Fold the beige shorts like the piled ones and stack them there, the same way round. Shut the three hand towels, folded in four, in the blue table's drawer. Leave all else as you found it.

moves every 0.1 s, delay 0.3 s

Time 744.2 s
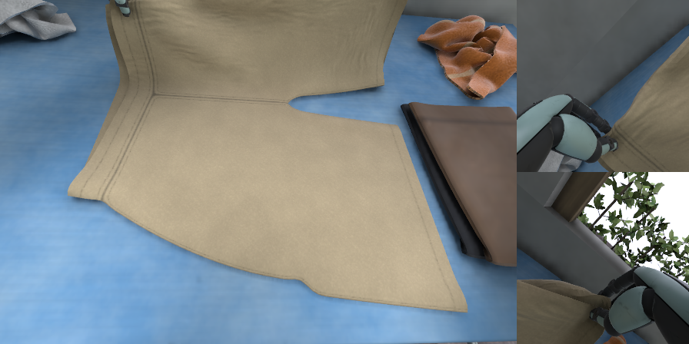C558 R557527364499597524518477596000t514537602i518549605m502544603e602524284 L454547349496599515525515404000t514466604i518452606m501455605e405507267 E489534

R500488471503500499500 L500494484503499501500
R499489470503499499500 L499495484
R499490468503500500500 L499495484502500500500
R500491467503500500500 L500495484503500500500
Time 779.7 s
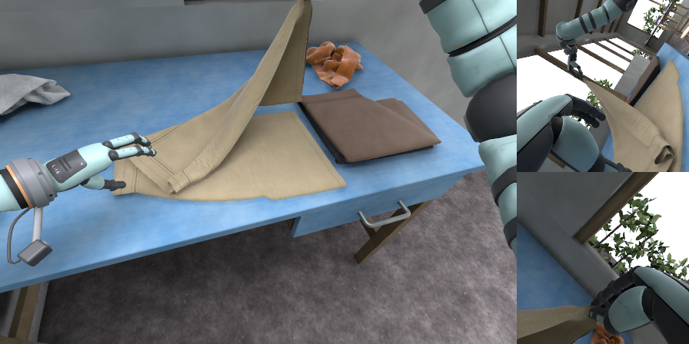C549 R523532385493597525474474593000t515537602i518549606m505546604e574537307 L451581319537578550441562448067t513500604i518421605m503421605e367549236 E489534

hold
hold
L501501500t500499500i500501500m500501500
L502504502500501500500t500497500i500503500m500503500
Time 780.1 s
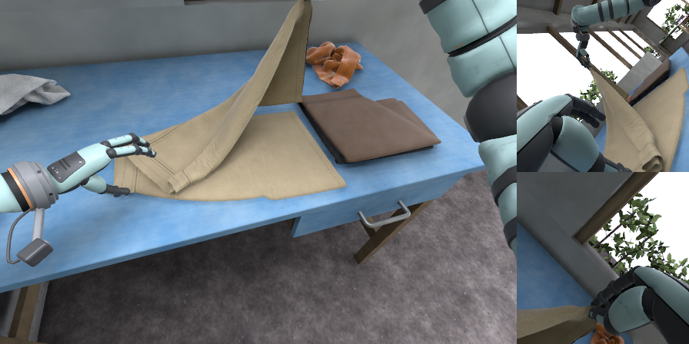C549 R523532385493597525474474593000t515537602i518549606m505546604e574537307 L451581318541579546447561441067t513500604i518421605m503421605e367550235 E489534

L502506503t500490501i500507501m500504500
L503508504500501500500t500498500i500503500m500502500
L503509504500502500500t500495500i500505500m500502500
L503508504t501485499i500511500m500506500
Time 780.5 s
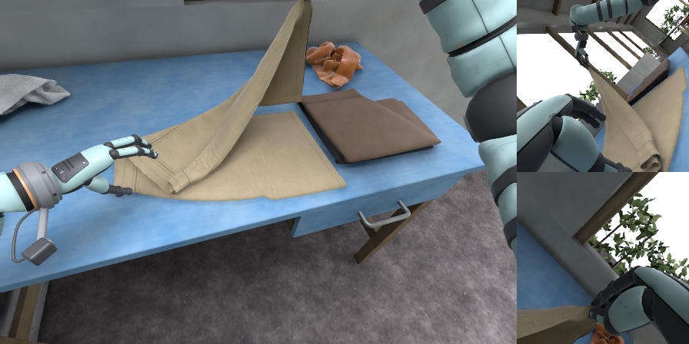C549 R523532385493597525474474593000t515537602i518549606m505546604e574537307 L452583319542579545447561442061t513498605i518424605m503424605e368551237 E489534

L503508503500502500500t500499500i500502500m500503500
L503508503t501489499i500508500m500506500
L503507503501501500500t500505500i500497500m500501500
L503507503501501500500t500501500i500500499m500502500
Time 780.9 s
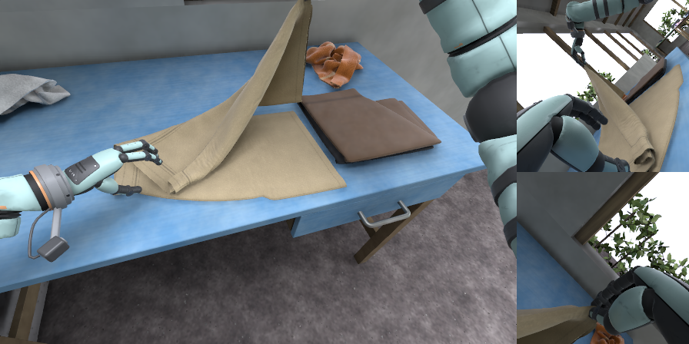C549 R523532385493597525474474593000t515537602i518549606m505546604e574537307 L453588322543579544445561443044t513487605i518432606m503428605e369553239 E489534

L502506502500502501500i500498500m500501500
L503506502i500501500m500503500
L503506502500501500500t500495499i500503500m500501500
L503506501t500499500i500502500m500502500
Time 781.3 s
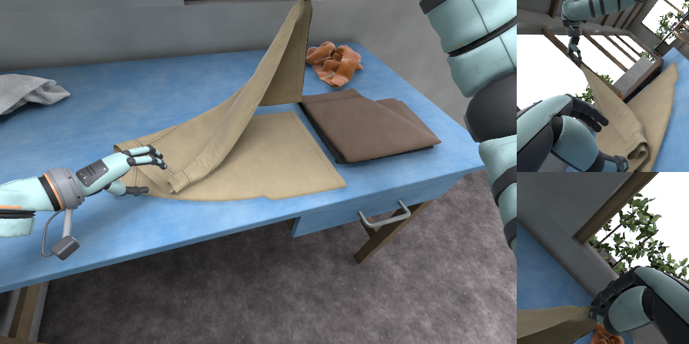C549 R523532385493597525474474593000t515537602i518549606m505546604e574537307 L454591323544579543443562445046t513489605i518432605m503430605e370555242 E489534

L503506501t500494499i500504500m500502500
L503506501t500501500i500501500
L503504501
L503502501i500499500
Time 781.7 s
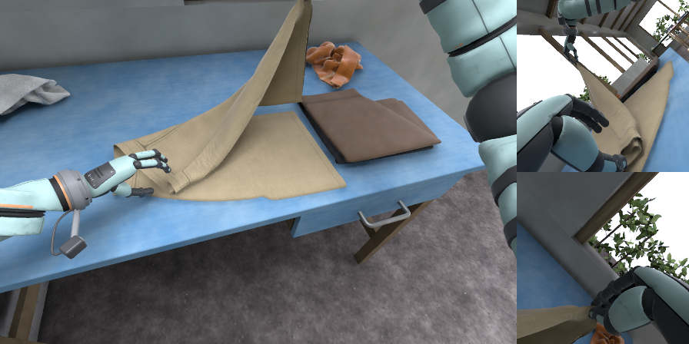C549 R523532385493597525474474593000t515537602i518549606m505546604e574537307 L455595324544579543443562446041t513487604i518434605m503432605e371558243 E489534

L504502502
L505501503
L506500504
L507500505
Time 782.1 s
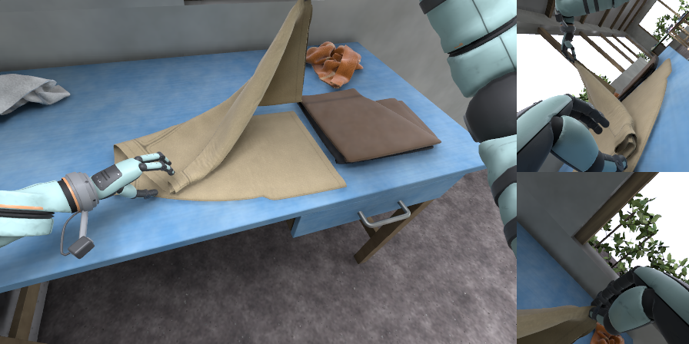C549 R523532385493597525474474593000t515537602i518549606m505546604e574537307 L456597326545579543443562446041t513487604i518434605m503433605e372560245 E489534

L506499504
L505499504
L505498504
L506498503
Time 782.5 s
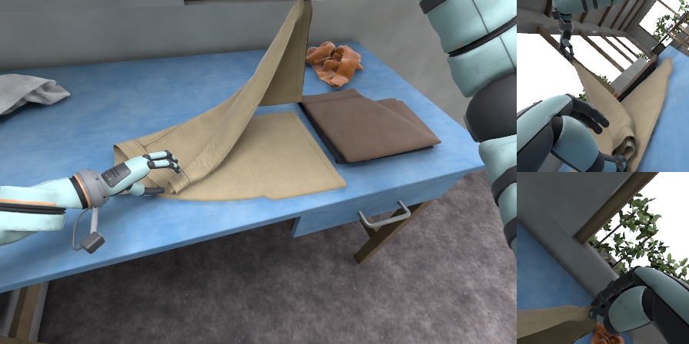C549 R523532385493597525474474593000t515537602i518549606m505546604e574537307 L459598328545579543443562446041t513488604i518434605m503434605e374562247 E489534

L506498503
L505498503
L505498503
L505499503
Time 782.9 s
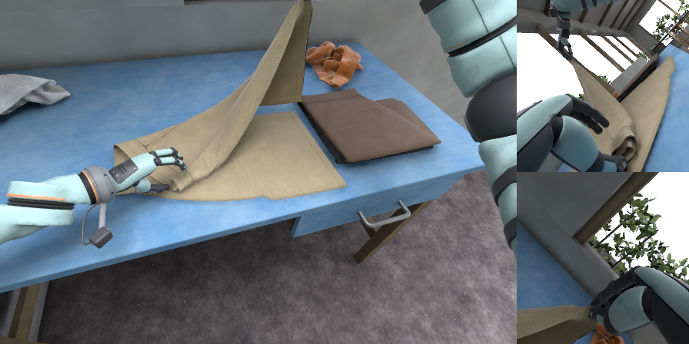C549 R523532385493597525474474593000t515537602i518549606m505546604e574537307 L461598330544579543443562446041t513488604i518434605m503434605e376563250 E489534

L505499503
L505498503
L504498502
hold
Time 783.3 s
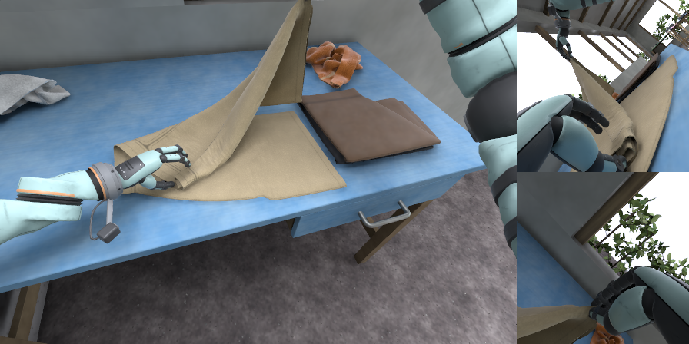C549 R523532385493597525474474593000t515537602i518549606m505546604e574537307 L463598332544579543443562446041t513488604i518434605m503434605e377563252 E489534

hold
hold
L502499499497502503500
L503500500495504506500
L503500501493503508500
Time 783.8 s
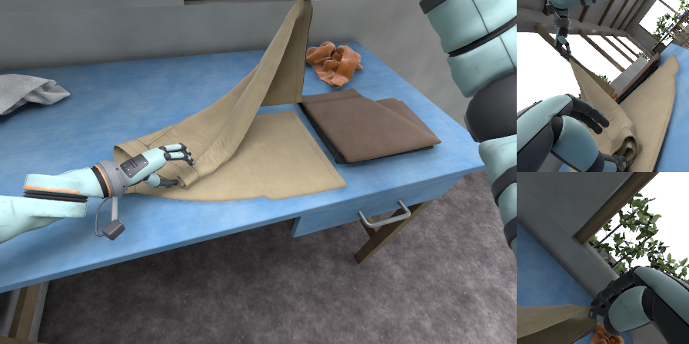C549 R523532385493597525474474593000t515537602i518549606m505546604e574537307 L464598333544579543443562446041t513488604i518434605m503434605e378563253 E489534

L503499501491501509500t500499500
L503499500490500510500m500501500
L503500500491500511500t500498500i500502500m500502500
L502500500493500509500t500492499i500505499
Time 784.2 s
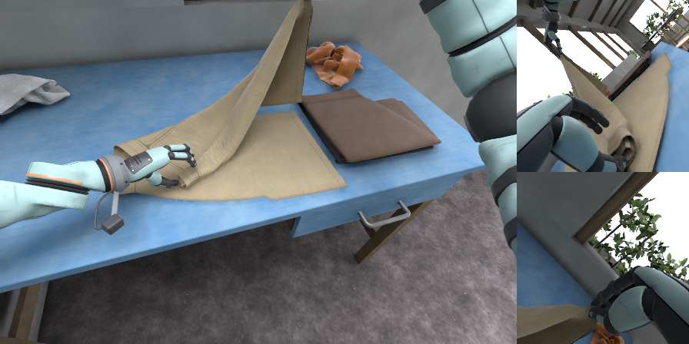C549 R523532385493597525474474593000t515537602i518549606m505546604e574537307 L465599333538586534436551443041t513488604i518434605m503434605e381548260 E489534

L500499499495499506500t500498500i500502500m500502500
L499499497497499503500t500494500i500503500m500502500
L499499496t501483496i500511498m500507498
L499499496501501499500t500497500i500504500m500504500
